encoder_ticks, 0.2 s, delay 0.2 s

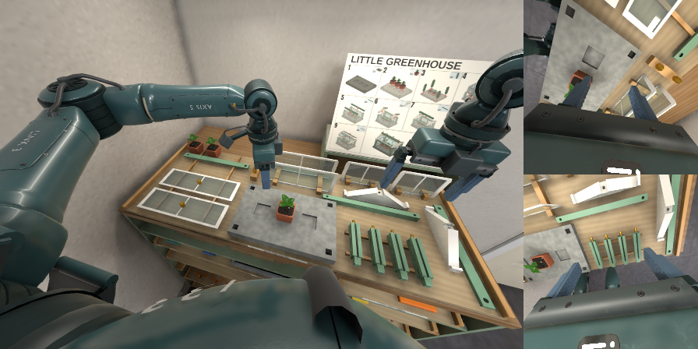R joints 105 51 -94 107 -79 94 -123, 436 -216 208, 1 0 -100, 0 -100 0, 110. L joints 94 35 -93 101 -87 85 -6, 460 112 137, 3 -6 -100, 95 31 1, 68. Torso joints 408. Base. Camera 108 22 489, 69 20 -70, 27 -96 0
3247,2625,978,3270,1153,3119,647,110,3116,2449,991,3203,1055,3011,1985,68,408,0,0,2048

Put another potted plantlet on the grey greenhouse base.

3249,2624,979,3268,1155,3121,647,110,3101,2567,1008,3119,1036,2969,2051,68,407,0,0,2048
